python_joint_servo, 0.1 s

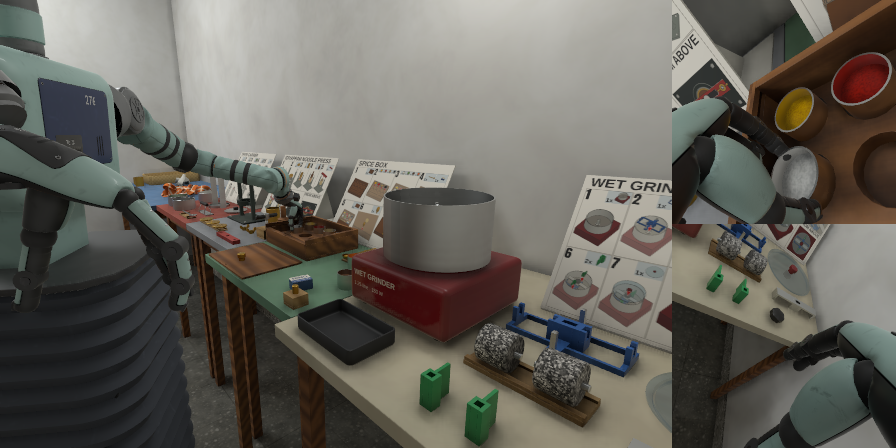R joints 30 140 -57 138 84 -14 45, 310 -428 261, 0 0 -100, 100 0 0, 81, tips 13 -10 103, 18 89 104, 3 90 105. L joints 11 68 -21 86 53 -78 102, 428 580 46, 0 0 -100, -50 -87 0, 25, tips 12 -13 104, 13 -64 105, 6 -38 53. Torso joints 301. Base. Camera 445 -671 364, 10 97 -24, 99 -10 -2
right.servo_j([0.530, 2.440, -1.001, 2.406, 1.464, -0.236, 0.789])
right.gripper.move(0.081)
right.move_thumb(0.013, -0.010, 0.103)
right.move_index(0.018, 0.089, 0.104)
right.move_middle(0.003, 0.090, 0.105)
left.servo_j([0.198, 1.186, -0.361, 1.509, 0.922, -1.361, 1.785])
left.gripper.move(0.025)
left.move_thumb(0.012, -0.013, 0.104)
left.move_index(0.013, -0.064, 0.105)
left.move_middle(0.006, -0.038, 0.053)
torso.move(0.301)
base.move(0.000, 0.000, 0.000)

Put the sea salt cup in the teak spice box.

left.servo_j([0.198, 1.186, -0.361, 1.510, 0.922, -1.361, 1.786])
left.gripper.move(0.010)
left.move_thumb(0.013, -0.018, 0.103)
left.move_index(0.014, -0.059, 0.104)
left.move_middle(0.006, -0.037, 0.053)
